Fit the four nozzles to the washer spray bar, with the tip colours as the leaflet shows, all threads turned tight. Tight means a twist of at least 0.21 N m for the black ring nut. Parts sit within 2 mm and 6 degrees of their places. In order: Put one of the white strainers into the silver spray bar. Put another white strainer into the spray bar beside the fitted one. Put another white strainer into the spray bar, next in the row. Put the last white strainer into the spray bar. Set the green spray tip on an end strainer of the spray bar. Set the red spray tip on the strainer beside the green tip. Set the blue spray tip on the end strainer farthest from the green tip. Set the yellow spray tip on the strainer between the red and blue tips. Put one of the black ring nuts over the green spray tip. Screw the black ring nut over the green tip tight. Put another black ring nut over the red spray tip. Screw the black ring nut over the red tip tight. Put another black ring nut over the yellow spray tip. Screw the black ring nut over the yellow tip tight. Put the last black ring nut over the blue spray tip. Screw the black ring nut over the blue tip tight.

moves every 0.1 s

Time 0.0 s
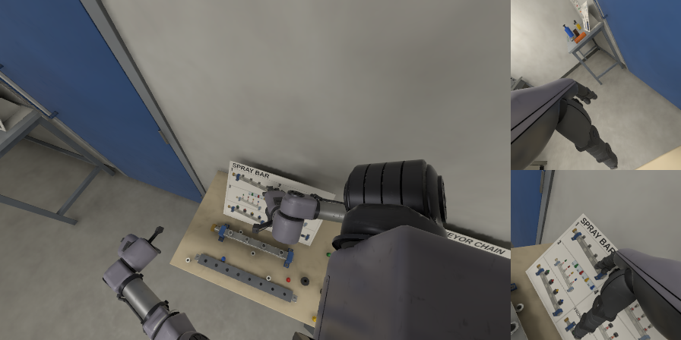C562 R515682308494600505492495600096t515488623i526605624m505606625r484606622l460602603e604633281 L397706279500600500594500465096t515512623i526395624m505394625r484394622l460398603e471629212 E430562

hold
B500502498
B501507494
B503513487
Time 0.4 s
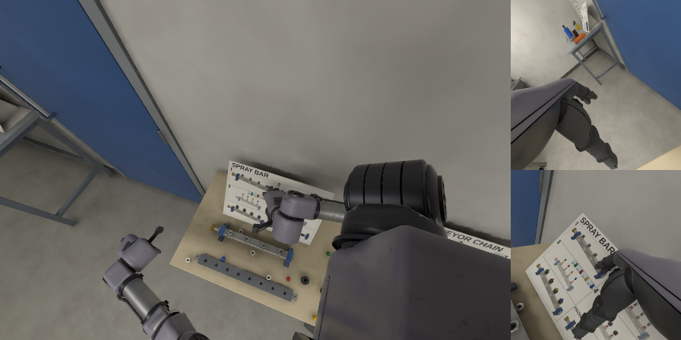C563 R512687305494600505492495600096t515488623i526605624m505606625r484606622l460602603e600639278 L393712276500600500594500465096t515512623i526395624m505394625r484394622l460398603e467635208 E430562

B504520481
B505527474
B506534468
B508541462
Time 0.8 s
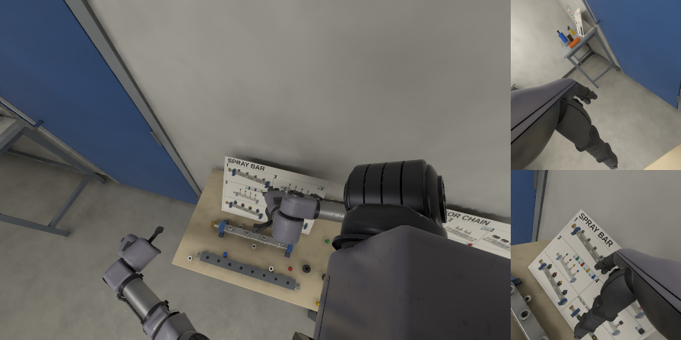C561 R511685311494600505493495600096t515488623i526605624m505606625r484606622l460602603e600636286 L393710284500600500593500464096t515512623i526395624m505394625r484394622l460398603e467633216 E430562

B509546457
B511550452
B512555447
B513559444
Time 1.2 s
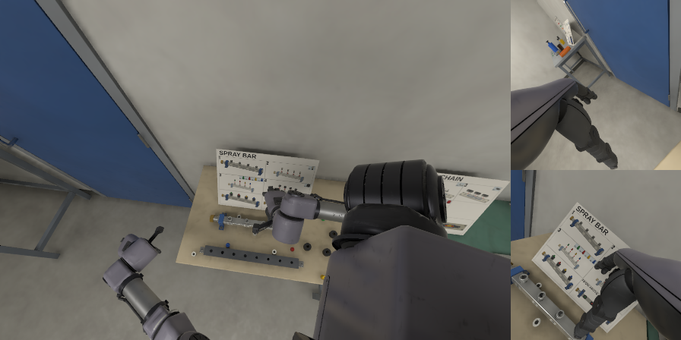C562 R513687308494600505493495600096t515488623i526605624m505606625r484606622l460602603e601638284 L394711281500600500593500464096t515512623i526395624m505394625r484394622l460398603e469634214 E430562

B514563441
B515565438
B515568435
B516570432
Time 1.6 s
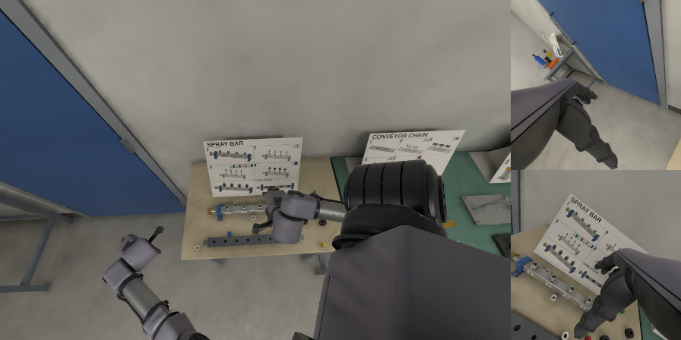C562 R510687310494600505492495600096t515488623i526605624m505606625r484606622l460602603e598638283 L392711281500600500594500465096t515512623i526395624m505394625r484394622l460398603e465634213 E430562

B516571432
B517573431
B517573431
B516571431
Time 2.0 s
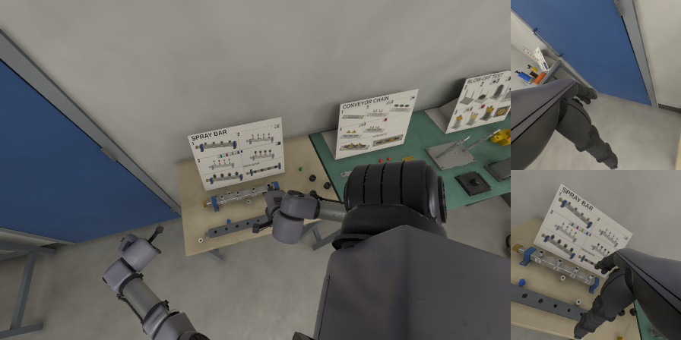C562 R515685311494600505494495600096t515488623i526605624m505606625r484606622l460602603e603635288 L396709286500600500593500462096t515512623i526395624m505394625r484394622l460398603e470632218 E430562

B516569433
B515568435
B514564440
B513560443
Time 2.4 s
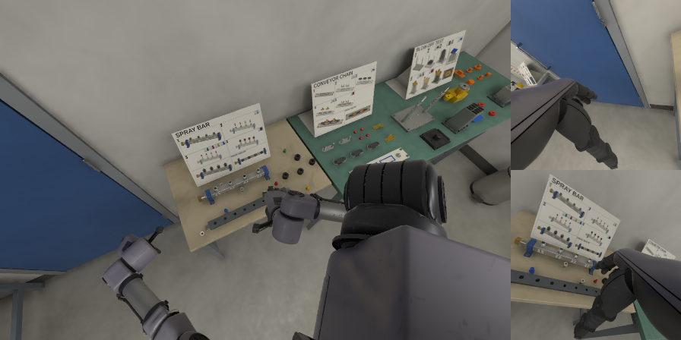C563 R514685304494600505493495600096t515488623i526605624m505606625r484606622l460602603e602636281 L395709276500600500593500464096t515512623i526395624m505394625r484394622l460398603e470632209 E430562

B513558445
B511553449
B510548454
B509543459
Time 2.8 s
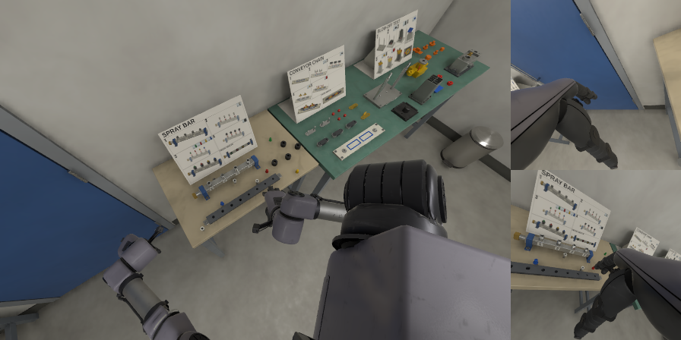C562 R513685309494600505494495600096t515488623i526605624m505606625r484606622l460602603e601636284 L394709283500600500593500463096t515512623i526395624m505394625r484394622l460398603e467632215 E430562

B507536466
B506530471
B504523477
B503517484
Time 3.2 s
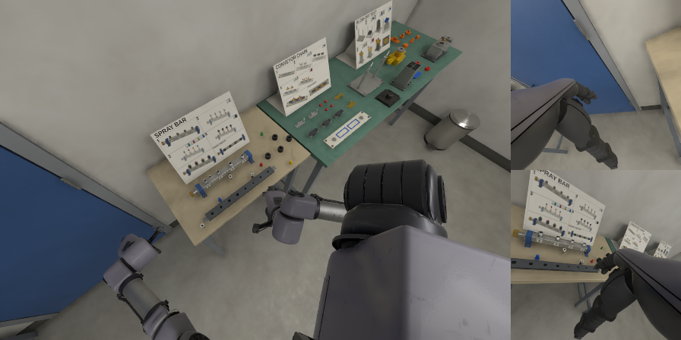C562 R512684309494600505492495600096t515488623i526605624m505606625r484606622l460602603e601635283 L394708280500600500594500465096t515512623i526395624m505394625r484394622l460398603e468631213 E430562

B502511490
hold
hold
hold
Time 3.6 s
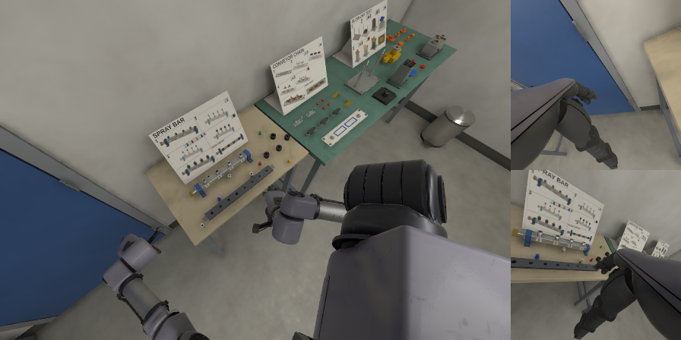C562 R511687309494600505491495599096t515488623i526605624m505606625r484606622l460602603e600638282 L393711279500600500594500465096t515512623i526395624m505394625r484394622l460398603e467634212 E430562

hold
hold
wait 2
R500504500e500504500 L500504500e500504500
R500509500e500509500 L500509500e500509500
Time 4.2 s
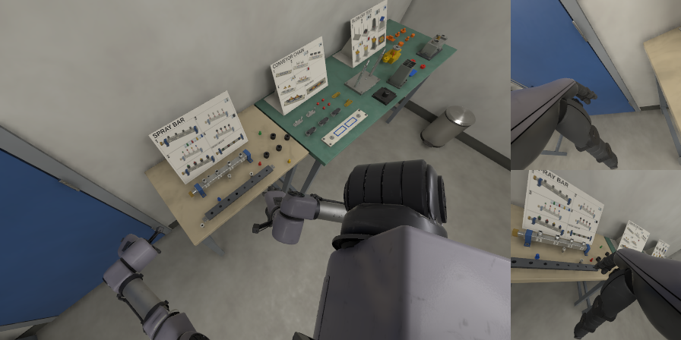C562 R511687309494600505491495599096t515488623i526605624m505606625r484606622l460602603e600638282 L393711279500600500594500465096t515512623i526395624m505394625r484394622l460398603e467635212 E430562

R500515500e500516500 L500515500e500516500
R500521500e500520499 L500520500e499519500
R500526500e500522497 L500526500e496519500
R500526500e500521497 L500527500e495518501
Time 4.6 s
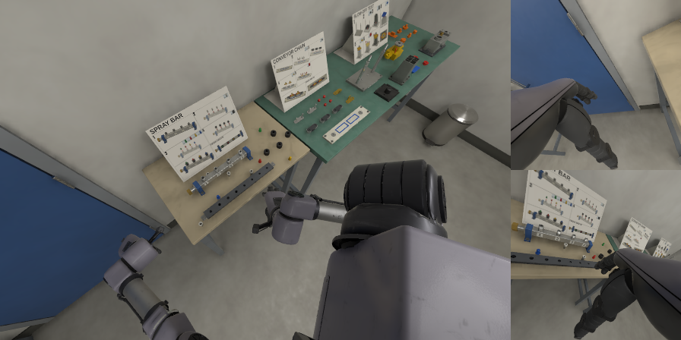C562 R513689308494600505491495599096t515488623i526605624m505606625r484606622l460602603e602639281 L395713279500600500594500465096t515512623i526395624m505394625r484394622l460398603e468635212 E430562

R500523500e500520499 L500523500e498519500
R500520500e500520500 L500519500e501521500
R500519500e500520500 L500519500e500521500
R500519500e500520500 L500519500e500521500
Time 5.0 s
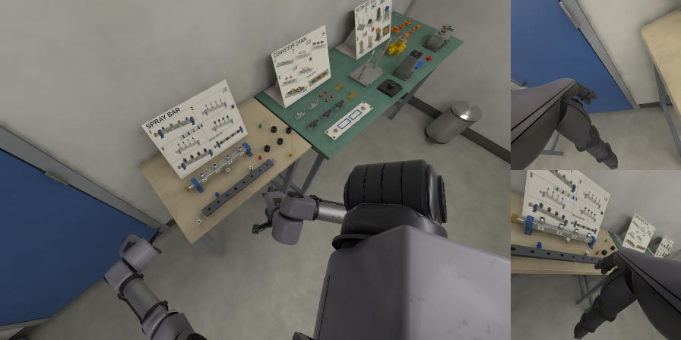C561 R511688308494600505493495600096t515488623i526605624m505606625r484606622l460602603e599637280 L392712281500600500593500464096t515512623i526395624m505394625r484394622l460398603e464632213 E430562

R500520500e500520500 L499520500e499520500
R500520500e500520500 L500521500e499520500
R500519500e500520501 L500519500e501521500
R500519500e500520501 L500519500e501521500
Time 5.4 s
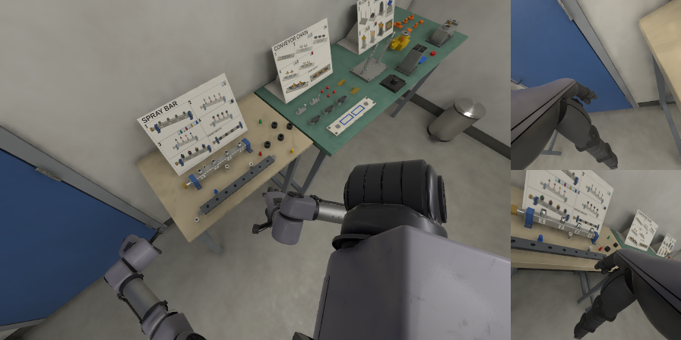C562 R514688308494600505491495599096t515488623i526605624m505606625r484606622l460602603e603638280 L396712278500600500594500466096t515512623i526395624m505394625r484394622l460398603e469633211 E430562

R500521500e500521500 L500521501e500520500
R500521500e500521500 L500521500e500521500
R500521500e500521500 L500520500e500521500
R500520500e500521500 L500521500e500521500
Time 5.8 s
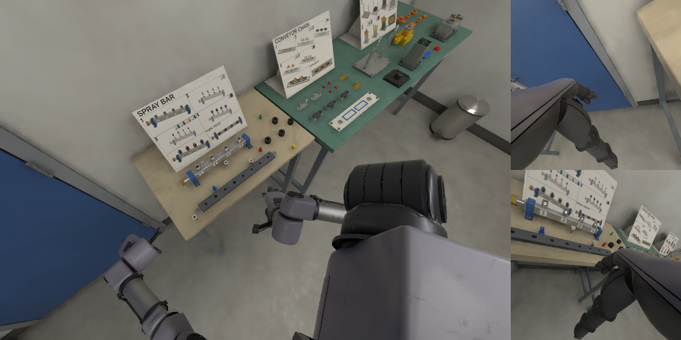C562 R512689307494600505492495600096t515488623i526605624m505606625r484606622l460602603e600639279 L393713279500600500593500464096t515512623i526395624m505394625r484394622l460398603e465634211 E430562

R500518500e500520501 L500519500e502522500
R500515500e500520503 L500514500e505525499
R500509500e500514503 L500508500e505518500
hold
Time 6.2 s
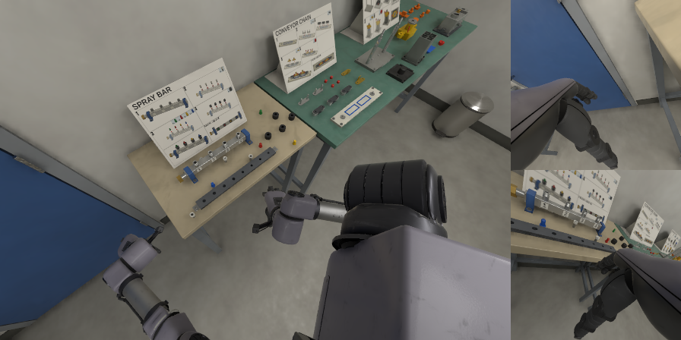C562 R512684308494600505493495600096t515488623i526605624m505606625r484606622l460602603e600636280 L393708280500600500593500464096t515512623i526395624m505394625r484394622l460398603e467632212 E430562

hold
L500501500
hold
hold
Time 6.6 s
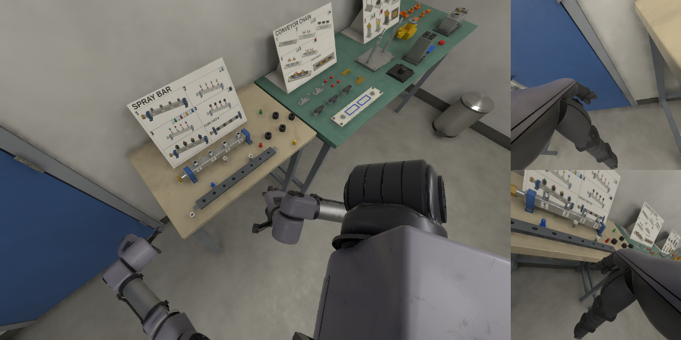C562 R512684308494600505493495600096t515488623i526605624m505606625r484606622l460602603e600635280 L393708280500600500593500464096t515512623i526395624m505394625r484394622l460398603e467631212 E430562

E505498
E524492
E549484
E565478
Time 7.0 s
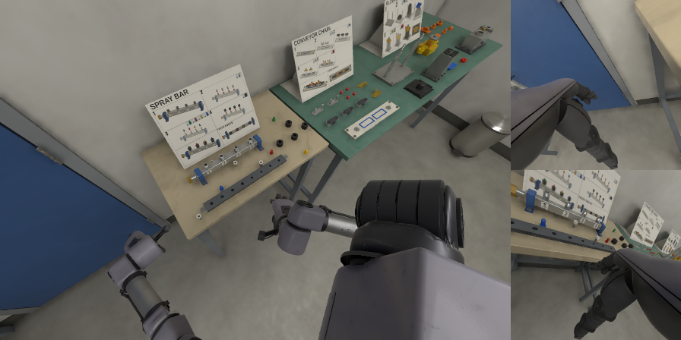C560 R519686306494600505500495600096t515488623i526605624m505606625r484606622l460602603e605637273 L399710287500600500591500458096t515512623i526395624m505394625r484394622l460398603e467633214 E435560

E560480
hold
hold
hold
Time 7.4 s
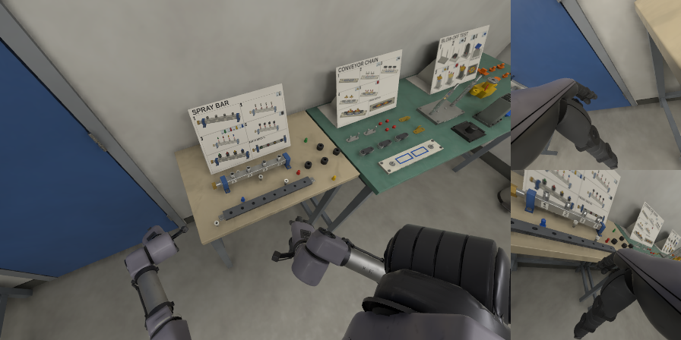C556 R529685306496600506520495598096t515488623i526605624m505606625r484606622l460602603e607636255 L407709311500600500580500440096t515512623i526395624m505394625r484394622l460398603e460632225 E447556

hold
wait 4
Rm500487500r500495501
Rm500461491r502472499l503485506
Rm500443468r505441477l510454501
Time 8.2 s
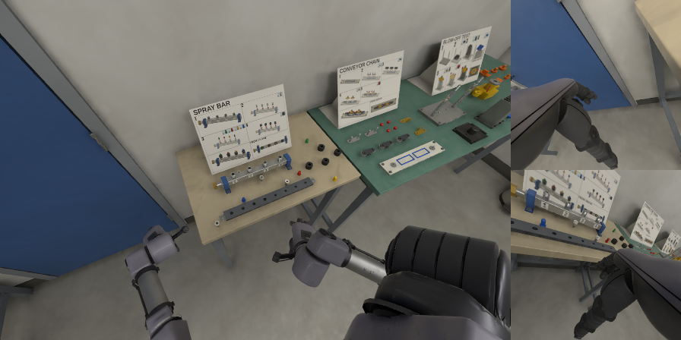C556 R529685305496600506520495598095t515488623i526605624m505590625r485598623l461599605e607636254 L408709311500600500580500440096t515512623i526395624m505394625r484394622l460398603e460632226 E447556

Ri500499500m500453453r504441451l513438477
Rm500476459r502466451l509453453
Rr500491467
hold
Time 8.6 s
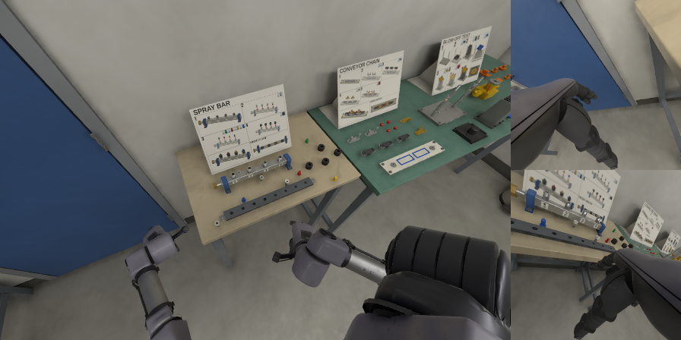C556 R529685305496600506520495598071t515488623i526604625m505543575r489540570l473537564e607636254 L408709311500600500580500440096t515512623i526395624m505394625r484394622l460398603e460632226 E447556

Rr500500495l500500494
R500499503502501501500t500502501i499493501l500501496 L498500498
R500497511506504503500t500506501i499490501 L494502493500499501500
R499493523512508507500t500509501i499488501 L488504485500497502500
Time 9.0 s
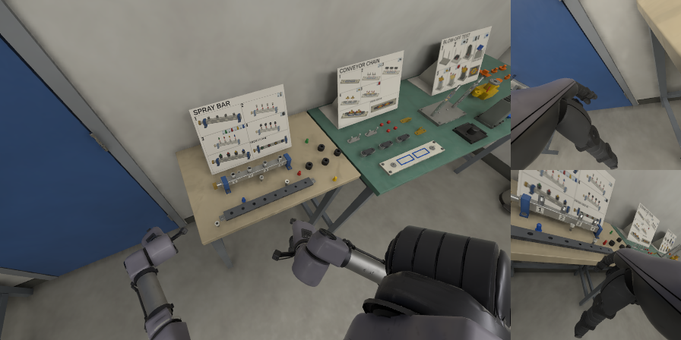C555 R538682304493599513525489596064t515491624i525596626m505543575r489540567l473538560e615634250 L415708305499600500580501440096t515512623i526395624m505394625r484394622l460398603e468631221 E447556

R498488539519512512500t500511501i499489500 L480506476499496503500
R497482548525514516500t500511501i499489500 L476507470499496504500
R497476550528514519500i499489500 L473507466499495505500
R497471546529512520500t500504498i499489500 L475507464499495506500
